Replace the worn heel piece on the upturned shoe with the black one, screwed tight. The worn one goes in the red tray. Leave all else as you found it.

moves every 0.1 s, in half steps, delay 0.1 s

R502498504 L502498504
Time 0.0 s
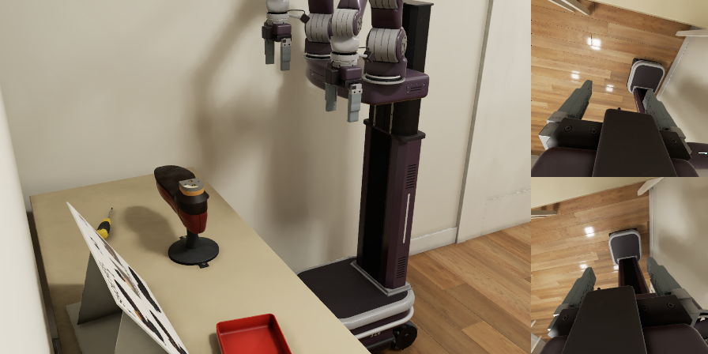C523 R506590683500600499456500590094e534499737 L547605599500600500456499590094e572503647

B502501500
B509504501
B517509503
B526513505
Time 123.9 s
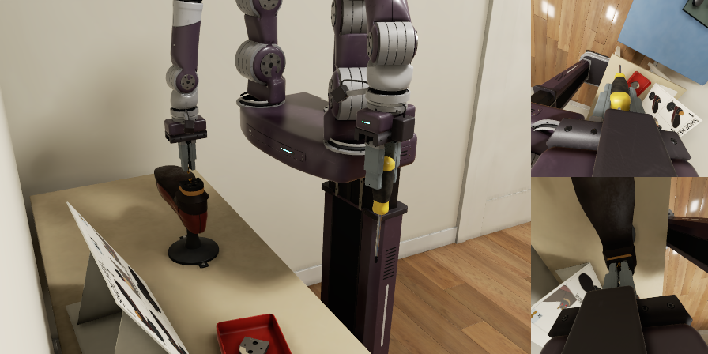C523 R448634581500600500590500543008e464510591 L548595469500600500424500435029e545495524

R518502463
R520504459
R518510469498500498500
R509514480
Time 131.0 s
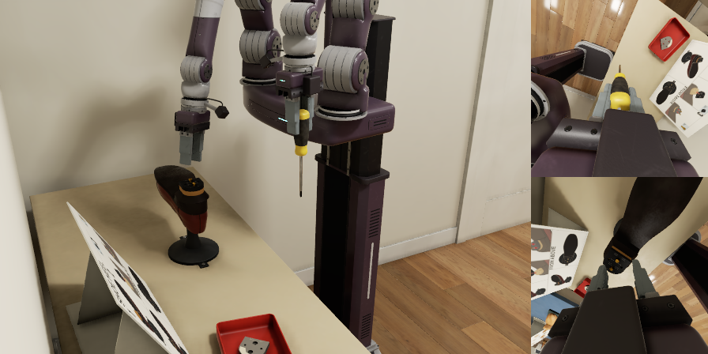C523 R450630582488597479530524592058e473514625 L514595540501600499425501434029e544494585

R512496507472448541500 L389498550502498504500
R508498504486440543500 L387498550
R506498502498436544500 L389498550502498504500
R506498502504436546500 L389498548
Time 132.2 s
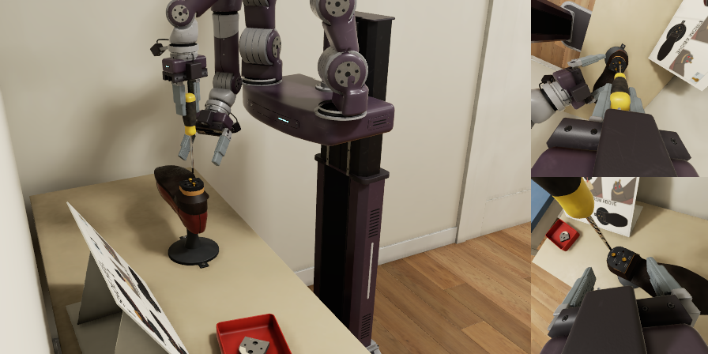C523 R454629584469571437411503546094e477520630 L450596575501600500428500431029e509502582

L495514512500496502500
L500508502
hold
hold
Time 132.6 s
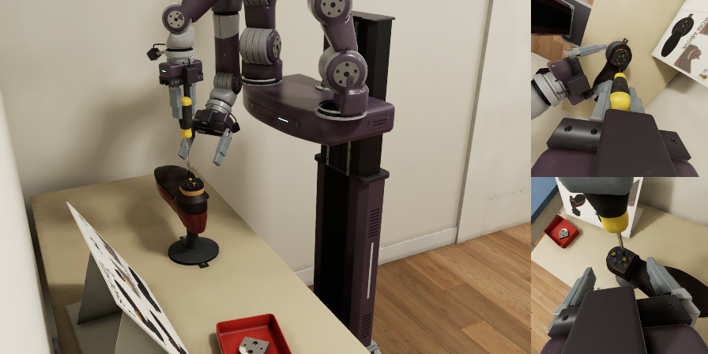C523 R454629584469571437410500544094e477520630 L448599579500600500429500429029e506504583

hold
hold
hold
R504498500 L504498500
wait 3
L504500502500466500500
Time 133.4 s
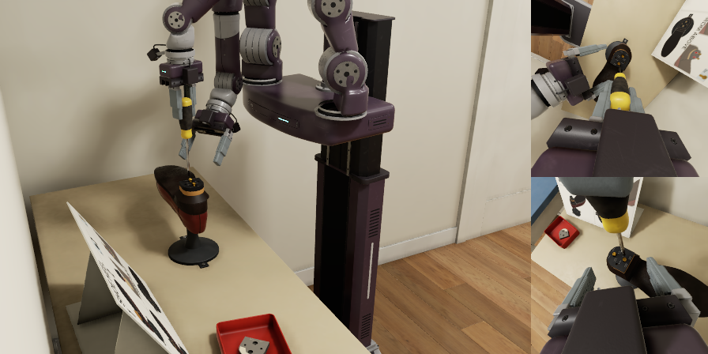C523 R455629584469571437410500544094e477520630 L448599579500600500429500429029e507504583

L504504504500434500500
L504504504500422500500
L504502502500428500500
L504500500500454502500
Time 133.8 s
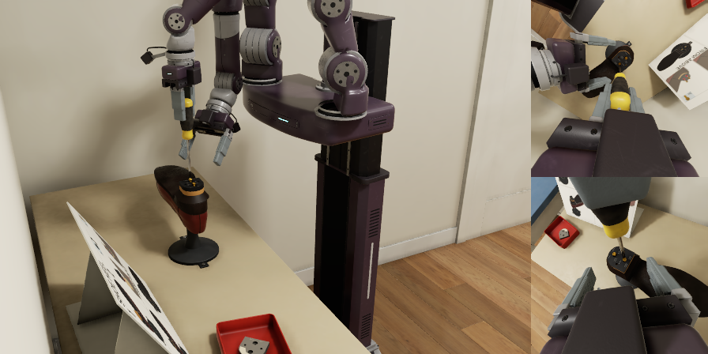C523 R455629584469571437410500544094e477520630 L448600579500600500462500408029e506504583

hold
L502498502500498500500
hold
hold
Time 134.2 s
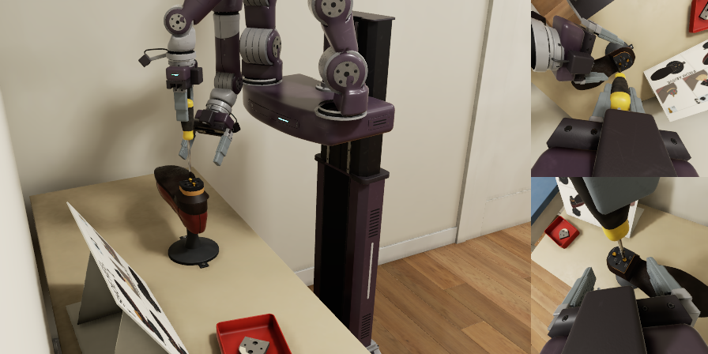C523 R455629584469571437410500544094e477520630 L449600579500600500481500402029e506504583

L502508500500500500500
L502516500500506500500
L502512502500548500500
L504504504500592500500
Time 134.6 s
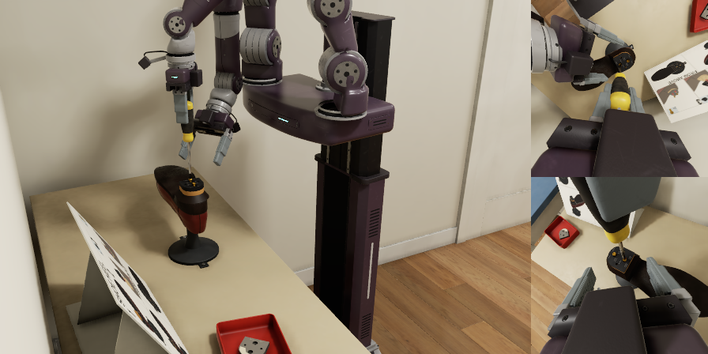C523 R455629584469571437410500544094e477520630 L448602579500600500480500402029e505505583

L506502504500612500500
L506502502500618500500
L506502500500616498500
L504502500500618498500
